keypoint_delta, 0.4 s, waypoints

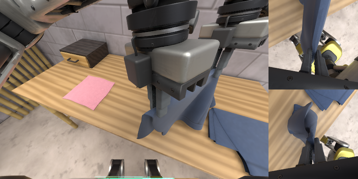R 235 162 214, 15 97 -21, 50 -26 -83, 7. L 49 160 94, 16 97 -21, 50 -26 -83, 8. Base. Head 0 48. Camera 1278, 0 74 67, 100 0 0

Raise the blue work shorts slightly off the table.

R500499500502500496498502504 L500500500497501503502498496 B500500491
